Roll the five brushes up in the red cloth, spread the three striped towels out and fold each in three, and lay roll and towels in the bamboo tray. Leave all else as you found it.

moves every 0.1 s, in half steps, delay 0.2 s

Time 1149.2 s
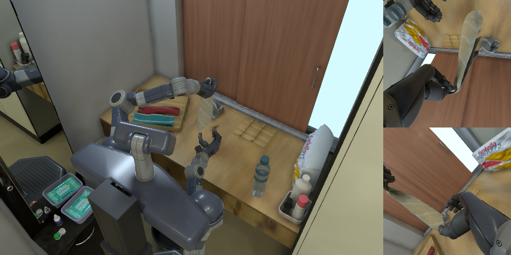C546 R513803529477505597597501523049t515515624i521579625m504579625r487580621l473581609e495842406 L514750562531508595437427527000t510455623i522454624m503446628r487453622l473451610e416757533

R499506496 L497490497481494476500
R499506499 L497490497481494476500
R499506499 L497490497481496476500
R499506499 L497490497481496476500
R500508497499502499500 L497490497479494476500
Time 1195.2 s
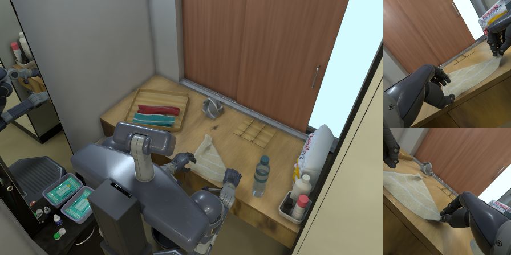C546 R541853499514585551525447581000t515543625i525549625m505552626r487547622l472549610e497841383 L492851516544581539449559437032t515477624i521430626m504430625r487429622l472427609e412830417

hold
R497498497 L500510497501500499500t500499500i500501500m500501500r500501500l500501500
R496498496499502501500 L500520497503500497500m500501500r500502500l500502500
R495498494 L499522499503500497500t500494499i500503499
R492498494501502501500 L499522501503500497500t500497500i500503500m500503500r500503500l500503500
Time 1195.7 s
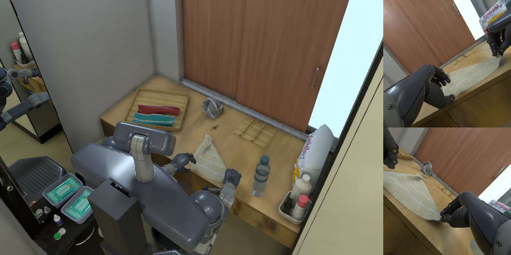C546 R541853499514585551525447581000t515543625i525549625m505552626r487547622l472549610e496841383 L492852516545580540450559437031t515476624i521430626m504430625r487429622l472427609e410830418

R492498494501504501500 L499522501t500493498i500504499m500502499r500502500l500502500
R493500493501504501500 L500522500t500499500i500502500m500503500r500502500l500502500
R493498493501504501500 L500516500497500503500t500497500m500501500
R492498491 L500512500494500505500t501491498i500504499m500502499r500502500l500502500
R492498491500502503500 L500508500493500507500t500500501i500501500m500501500
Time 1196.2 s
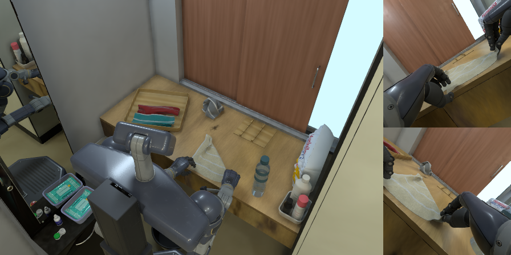C546 R539853497515585551528447580000t515543625i525549625m505552626r487547622l472549610e495841381 L492858517546579541451561438022t515470623i521434625m504433625r487432622l472430609e407831420

R493500493500504503500 L501508499493500507500t501492498i500505499m500503499
R493498493501504501500 L497504497t500502501i500499501m500499501
R493498493501502501500 L495502494500500500500t500504501m500500501
R493498495500502500500 L493500490501500499500t499507502
R494500497500502500500 L492500491503500497500
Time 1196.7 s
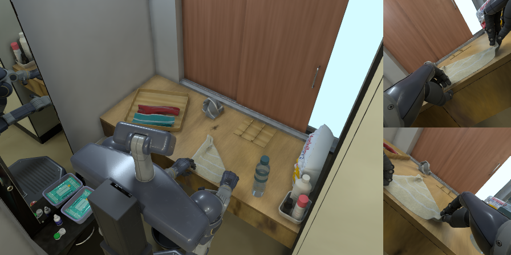C546 R537853495514585551532447579000t515543625i525549625m505552626r487547622l472549610e493840379 L492861516542583536448555435015t516465623i521437625m504434625r487434622l472432609e411831419

R497500497 L493500493m500502500
L495502491501500499500
R499498499 L495500491501500499500
L495500491503500497500i500499500m500500499
L496494496507500493500
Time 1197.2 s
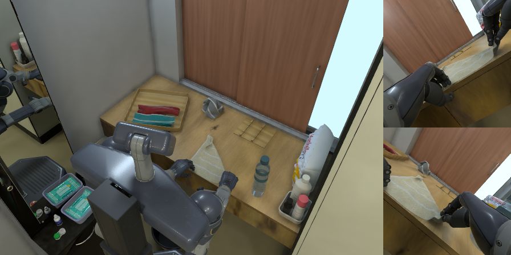C546 R537853495515585551532447578000t515543625i525549625m505552626r487547622l472549610e492839378 L491861514543582538449557436022t515472625i521436625m504434626r487434622l472432609e407829418

L497490497510500491500m500500499
L499490499507500493500
L500496500
hold
hold
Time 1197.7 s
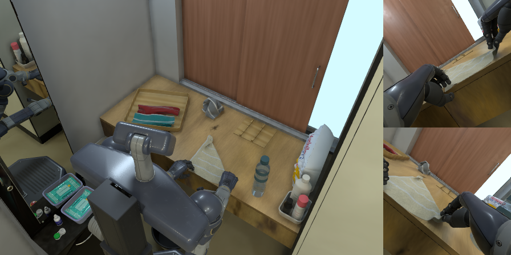C546 R536853495515585551532447578000t515543625i525549625m505552626r487547622l472549610e492839378 L490859514548577543452563439022t515472625i521435625m504435625r487434622l472432609e400829421

hold
hold
L503500500504500499500
L507502505507500496500r500499500l500499500
L508504506506500495500
L505504506504500496500r500501500l500501500
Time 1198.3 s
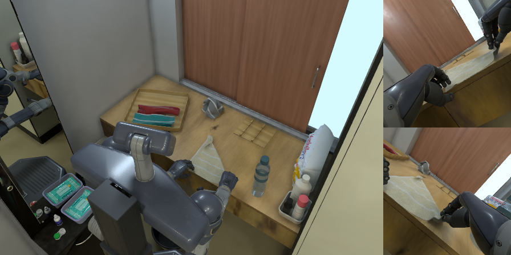C546 R537853495515585551532447578000t515543625i525549625m505552626r487547622l472549610e492839378 L491859514548576544452564440022t515472625i521435625m504435625r487434622l472432609e400829421

L504506504500500500500r500501500l500501500
L503508503497500503500t500498499m500499500
L499508499500500500500t500499499i500501500m500501500r500501500l500501500
L496504493506500495500t500499500i500502500m500502501
L495502491510500491500t500495499i500502499m500501500r500504500l500505500
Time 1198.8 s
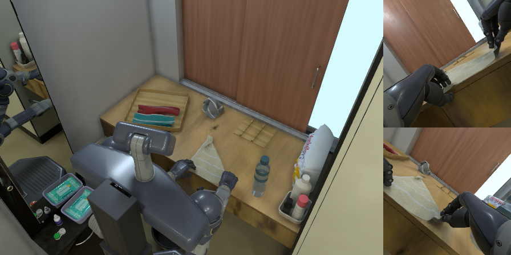C546 R537853495515585551532447578000t515543625i525549625m505552626r487547622l472549610e492839378 L492861516549574545453566442021t515471624i521435625m504434625r487435622l473433609e399831425

L493502493513500491500t500499500i500502500m500502500r500501500l500501500
L495502494512500492500t500494498i500503499m500502499r500505500l500505500e470500527
L495502494509500492500t500501500i500501500m500502500r500499500l500499500
L495502494509500492500t500495499i500501500r500503500l500503500
L495500494509500492500t500501501i500501501m500502500r500503500l500504500
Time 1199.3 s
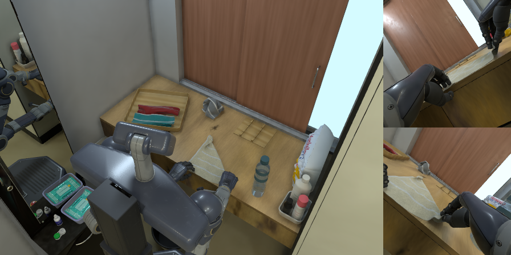C546 R536853495515585551532447578000t515543625i525549625m505552626r487547622l472549610e492840378 L491862514555566552459575449014t515467623i521438625m504437625r487439622l472437610e390831432

L497498494t500499501i500503501m500505500r500505500l500506500
L499496496500500500500t500499501i500504500r500505500l500506500
L499494499497500503500t500497501i500506500m500505500r500505500l500506500
L500494500496500504500t500496500i500506500m500506500r500505500l500506500
L500494500t500496500i500505500m500506500r500505500l500506500
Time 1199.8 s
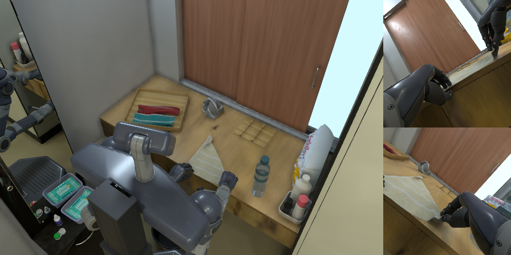C546 R536853495515585551532447578000t515543625i525549625m505552626r487547622l472549610e492840378 L491861514557561554461579452009t515465624i521441625m504440626r487444622l472443610e389830433

L500496500497500503500t500495500i500506500m500506500r500506500l500505499
L500496500497500503500t500495500i500506499m500507499r500506500
L500498500497500503500t500494500i500507499m500508499r500500499
Lt500492499i500506498m500508498
Lt500492497m500504498r501502499
